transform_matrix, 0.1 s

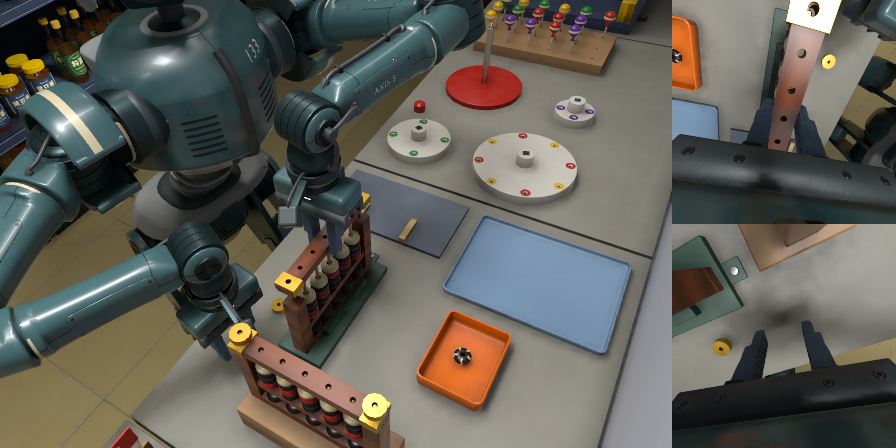R 300 -209 50, 1 1 -100, 2 -100 -1, 42. L 351 -48 170, 0 0 -100, -98 -18 0, 25. Base. Camera 743 -386 744, -51 47 -72, 74 67 -8
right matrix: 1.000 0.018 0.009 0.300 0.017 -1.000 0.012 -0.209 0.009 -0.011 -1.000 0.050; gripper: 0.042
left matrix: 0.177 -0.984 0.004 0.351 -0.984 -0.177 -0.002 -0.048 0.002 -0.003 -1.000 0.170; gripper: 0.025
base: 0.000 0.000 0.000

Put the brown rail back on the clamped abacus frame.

right matrix: 1.000 0.018 0.009 0.300 0.018 -1.000 0.012 -0.209 0.009 -0.011 -1.000 0.050
left matrix: 0.177 -0.984 0.005 0.351 -0.984 -0.177 -0.002 -0.048 0.003 -0.004 -1.000 0.161; gripper: 0.012
